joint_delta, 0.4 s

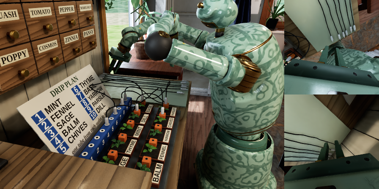R joints 138 21 -111 87 -114 77 -83, 711 -89 99, 48 4 -88, 68 62 39, 21. L joints 133 13 -78 113 -90 100 24, 383 -39 164, -17 -20 -96, -71 -65 26, 21. Torso joints 86. Base. Camera 438 940 463, 10 -89 -44, -99 -10 -1

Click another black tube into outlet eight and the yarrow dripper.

R480458400416402399277500 L447386418358570580585500 B500500500
